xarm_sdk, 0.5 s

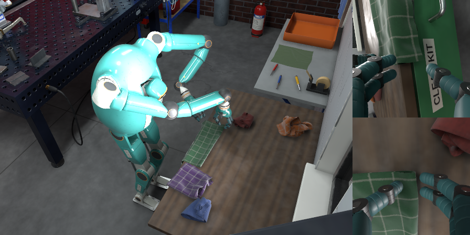R 480 144 811, 1 7 -100, 100 -3 1, 23, tips 0 -21 145, 12 20 147, -12 20 146. L 327 174 783, 75 -40 -53, -50 20 -85, 42, tips 0 30 146, 12 -29 147, -12 -29 146. Base. Camera 805 -1054 2078, -33 63 -70, 90 42 -4
right.set_servo_cartesian([479.8, 144.1, 810.9, 179.7, -4.1, 88.0])
right.set_gripper_position(158)
right.move_thumb(0.0, -20.6, 145.2)
right.move_index(11.5, 19.9, 146.5)
right.move_middle(-11.5, 19.8, 146.3)
left.set_servo_cartesian([327.4, 174.2, 783.1, -122.1, -2.9, -116.2])
left.set_gripper_position(283)
left.move_thumb(0.0, 30.2, 146.0)
left.move_index(11.5, -29.1, 146.9)
left.move_middle(-11.5, -28.7, 146.3)
base.move(0.0, 0.0, 0.0)

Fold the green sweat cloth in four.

right.set_servo_cartesian([478.9, 143.7, 798.5, 179.7, -4.1, 88.0])
right.set_gripper_position(159)
right.move_thumb(0.0, -20.9, 145.3)
right.move_index(11.5, 19.3, 146.1)
right.move_middle(-11.5, 20.3, 146.8)
left.set_servo_cartesian([327.2, 174.3, 783.1, -122.1, -2.9, -116.2])
left.set_gripper_position(284)
left.move_thumb(0.0, 30.3, 146.0)
left.move_index(11.5, -29.2, 146.9)
left.move_middle(-11.5, -28.9, 146.2)
base.move(0.1, 0.0, 0.0)
